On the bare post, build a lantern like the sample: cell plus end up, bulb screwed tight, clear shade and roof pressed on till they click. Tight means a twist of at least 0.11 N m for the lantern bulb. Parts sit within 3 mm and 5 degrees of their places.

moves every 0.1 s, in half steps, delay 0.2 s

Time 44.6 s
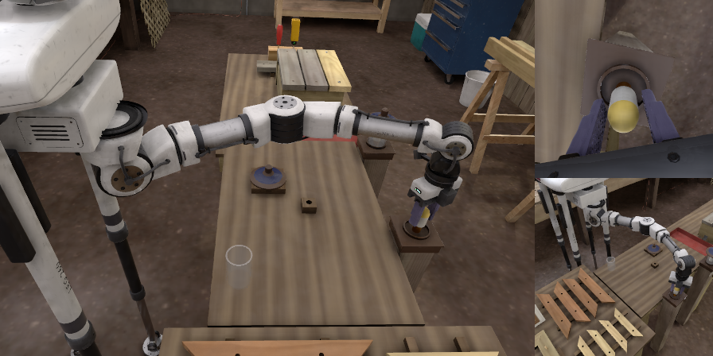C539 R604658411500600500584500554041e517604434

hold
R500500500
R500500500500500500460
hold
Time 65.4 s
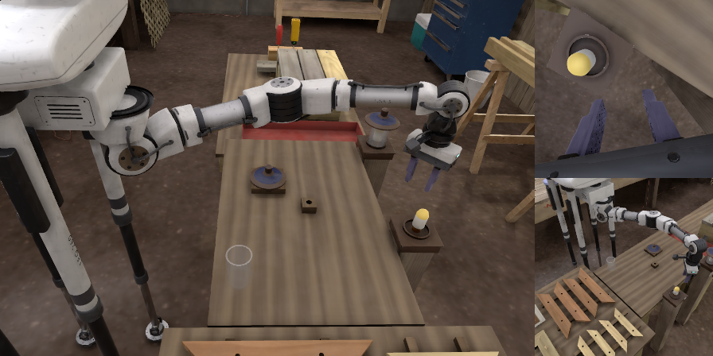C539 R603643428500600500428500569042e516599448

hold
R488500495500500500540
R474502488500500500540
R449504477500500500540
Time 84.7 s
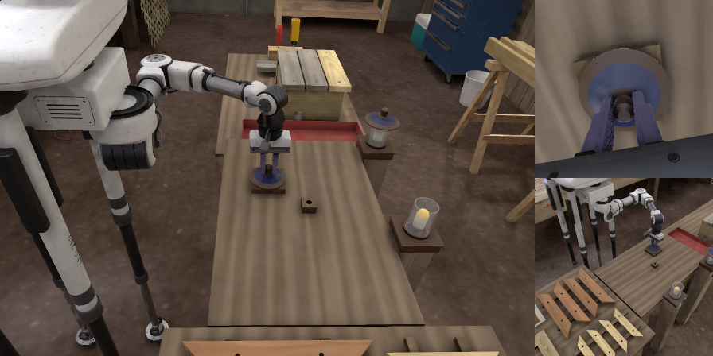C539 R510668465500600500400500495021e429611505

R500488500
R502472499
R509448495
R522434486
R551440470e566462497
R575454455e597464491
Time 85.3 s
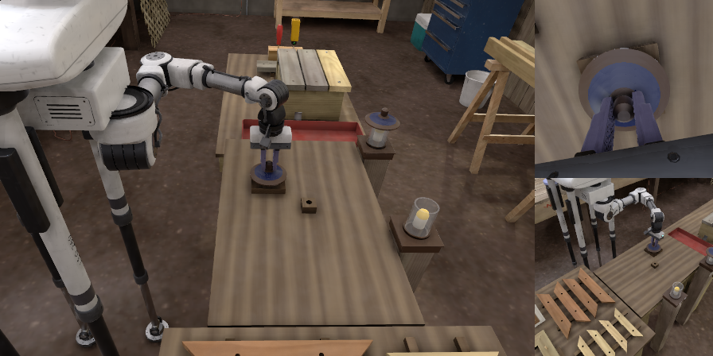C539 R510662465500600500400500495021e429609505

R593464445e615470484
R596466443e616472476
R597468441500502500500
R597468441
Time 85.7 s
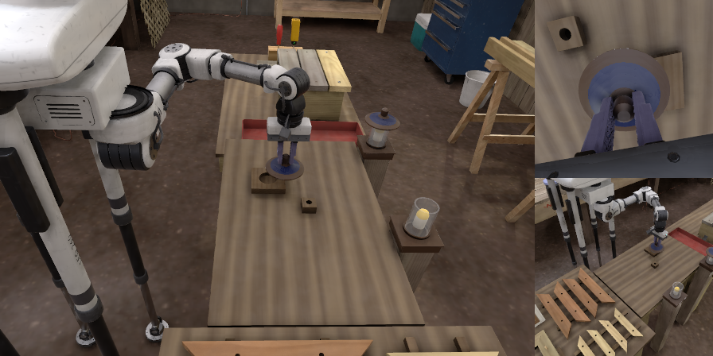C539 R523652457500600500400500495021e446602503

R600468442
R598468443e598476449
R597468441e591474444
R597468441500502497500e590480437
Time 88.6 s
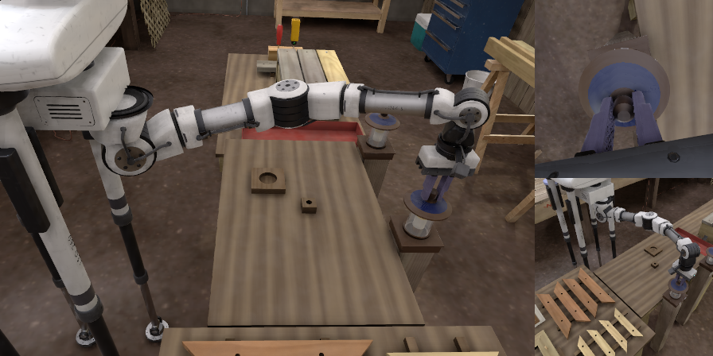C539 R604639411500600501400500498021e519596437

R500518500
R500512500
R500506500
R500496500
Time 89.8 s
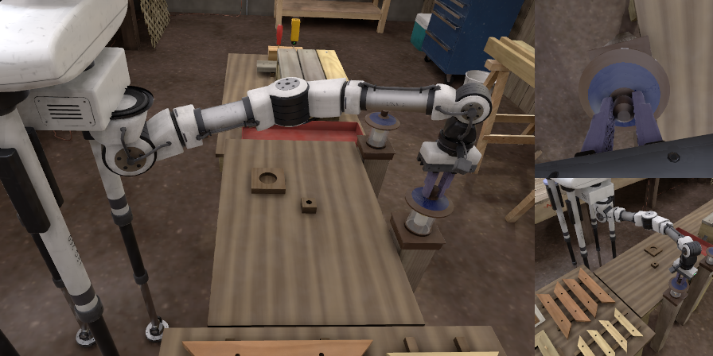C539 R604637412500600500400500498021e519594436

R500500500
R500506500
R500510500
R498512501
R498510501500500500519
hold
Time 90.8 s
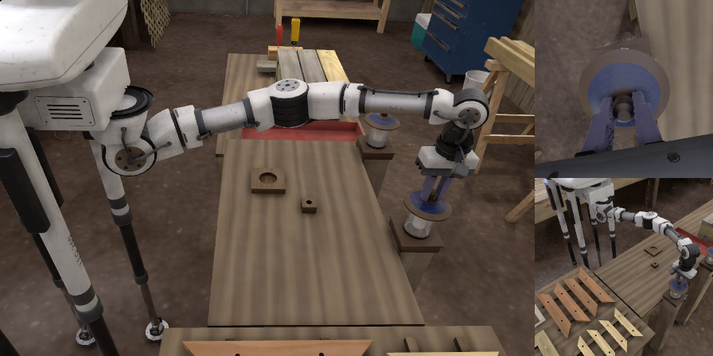C539 R604639412500600500400500498025e519596437

R500496500
R500486500
R499466498
R494442500
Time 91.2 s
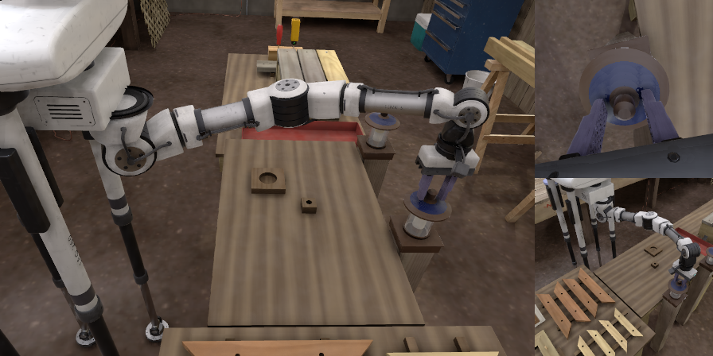C539 R604639412500600500400500497040e519596437

R480424498
R459416501e480454532
R444422502e471452553
R440432506
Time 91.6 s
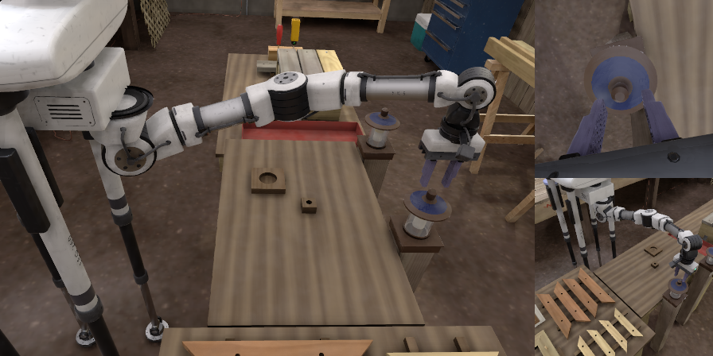C539 R601627411500600500400500497040e518591436

R447452503
R464468501
R480484501
R492492499
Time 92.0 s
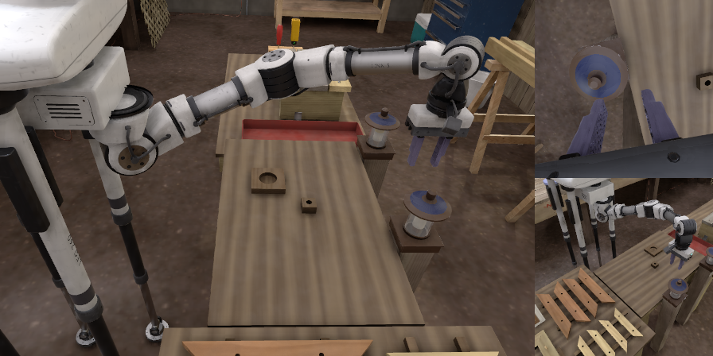C539 R590615412501600500400501497040e512583447

hold
hold
hold
hold
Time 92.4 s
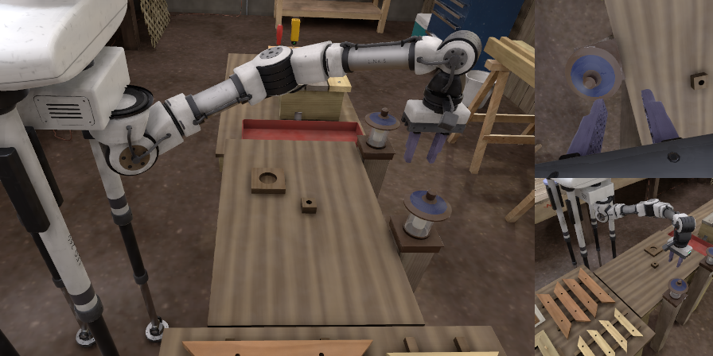C539 R589613412500600500400500497040e511582448

hold
hold
hold
hold
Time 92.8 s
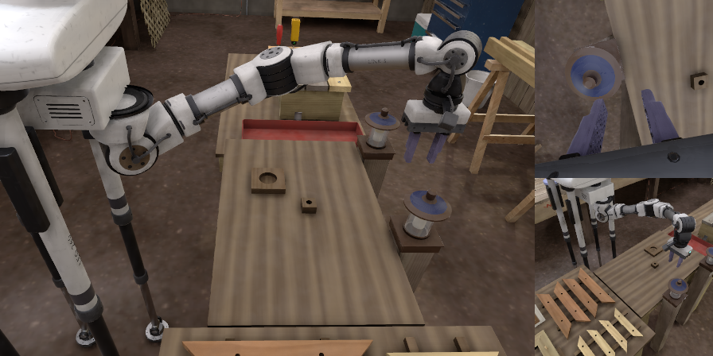C539 R589613412500600500400500497040e511582448

hold
hold
hold
hold
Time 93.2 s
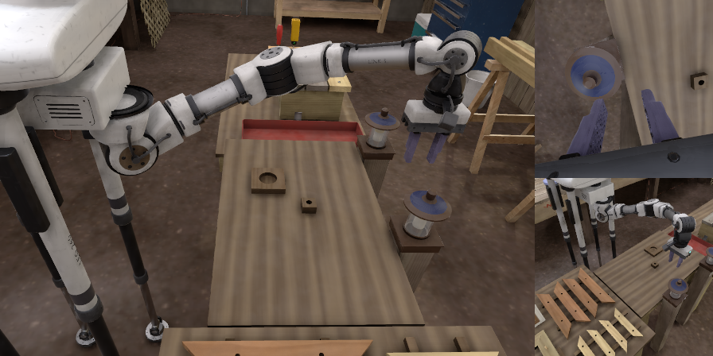C539 R589613412500600500400500497040e511582448

done
